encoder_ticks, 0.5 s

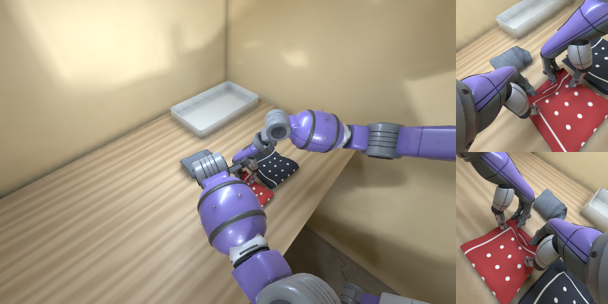R joints 72 22 -45 74 49 -73 25, 585 -83 29, -30 18 -94, 94 22 -26, 22, tips 15 28 124, 21 66 126, 4 64 125, -12 65 122. L joints 82 7 -51 50 54 -68 8, 613 0 29, -33 -11 -94, -86 44 25, 23, tips 15 -28 124, 21 -66 126, 4 -66 125, -12 -64 121. Torso joints 441. Base. Camera 398 293 596, 40 -56 -72, -81 -59 2
2863,2300,1532,2885,2602,1222,2327,22,15,28,124,21,66,126,4,64,125,-12,65,122,2978,2130,1473,2619,2665,1279,2137,23,15,-28,124,21,-66,126,4,-66,125,-12,-64,121,441,0,0,2048

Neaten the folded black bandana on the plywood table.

2869,2301,1534,2884,2597,1230,2324,32,15,23,124,21,70,125,4,69,126,-12,71,122,2984,2127,1476,2616,2659,1288,2141,32,15,-23,124,21,-70,125,4,-70,125,-12,-71,121,441,0,0,2048
